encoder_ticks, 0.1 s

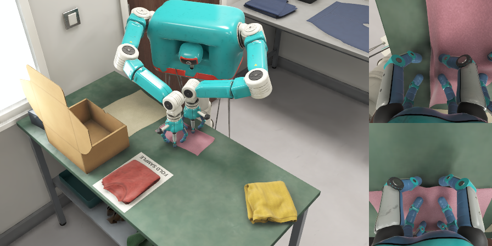R joints 92 9 -95 67 -85 69 53, 463 43 14, 3 -1 -100, -93 -37 -2, 45, tips 0 -29 123, 28 0 123, 0 30 123, -29 0 123. L joints 80 37 -89 114 -102 75 116, 350 89 13, -1 0 -100, 93 36 -1, 44, tips 0 28 123, 29 0 123, 0 -29 123, -29 0 123. Torso joints 412. Base. Camera 1713 574 1257, -71 -27 -64, -34 94 -3
3098,2155,972,2805,1081,2839,2649,45,0,-29,123,28,0,123,0,30,123,-29,0,123,2962,2467,1038,3341,891,2900,3364,44,0,28,123,29,0,123,0,-29,123,-29,0,123,412,0,0,2048

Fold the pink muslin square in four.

3098,2155,968,2811,1076,2836,2657,37,0,-25,123,23,0,123,0,25,123,-24,0,123,2960,2465,1037,3335,896,2901,3357,35,0,22,123,25,0,124,0,-25,124,-25,0,123,412,0,0,2048
